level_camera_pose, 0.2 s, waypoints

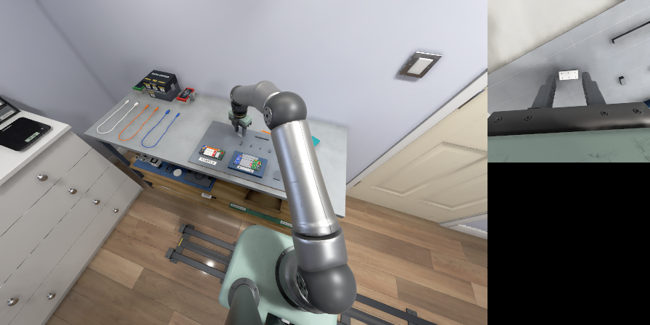R -18 666 613, 0 100 0, 76 0 -65, 40. Base. Camera 707, 0 85 53, 100 0 0
R495667403500600500576500435040 B500500500

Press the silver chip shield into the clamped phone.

R495669403500600500576500435040
